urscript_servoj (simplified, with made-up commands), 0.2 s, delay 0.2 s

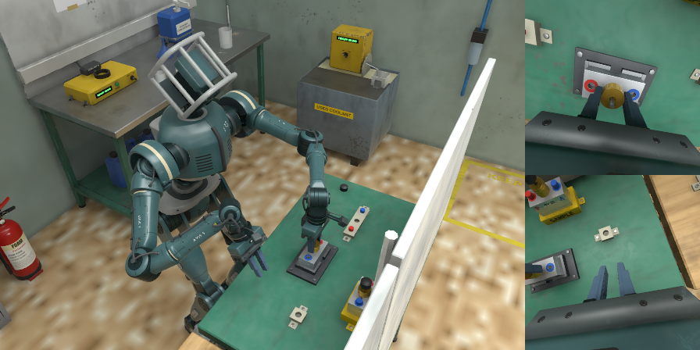R joints 54 45 -41 117 51 -101 -132, 504 -221 996, 50 1 -87, 2 -100 0, 18. L joints 84 6 -84 62 -97 93 63, 543 4 932, -1 0 -100, 13 -99 0, 37. Torso joints 382. Base. Camera 1034 -831 2007, -50 59 -63, 78 63 -3
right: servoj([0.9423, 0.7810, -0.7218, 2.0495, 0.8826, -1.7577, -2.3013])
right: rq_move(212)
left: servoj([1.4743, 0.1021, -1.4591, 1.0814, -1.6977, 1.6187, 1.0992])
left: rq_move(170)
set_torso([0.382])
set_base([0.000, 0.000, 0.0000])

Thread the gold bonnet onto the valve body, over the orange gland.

right: servoj([0.9428, 0.7803, -0.7220, 2.0479, 0.8827, -1.7576, -2.3020])
left: servoj([1.4851, 0.1083, -1.4862, 1.0861, -1.6718, 1.5944, 0.1854])
left: rq_move(254)
set_base([0.000, 0.000, 0.0001])
